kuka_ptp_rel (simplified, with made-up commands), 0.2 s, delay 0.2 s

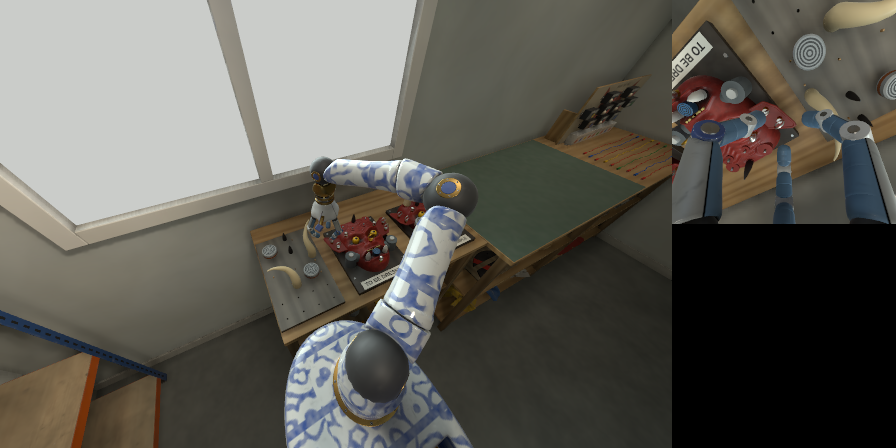R joints -112 -56 -97 104 -58 76 8, 489 -118 1019, 0 0 -100, 93 37 0, 47, tips 0 -32 146, 27 16 146, -27 16 147. Torso joints 587. Base. Camera 10 111 1612, 60 -34 -72, -49 -87 0

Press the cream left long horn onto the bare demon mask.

PTP_REL {A1 -3.71, A2 -0.96, A3 -1.38, A4 -2.36, A5 -0.55, A6 0.58, A7 -0.41}
GRIP(47.8)
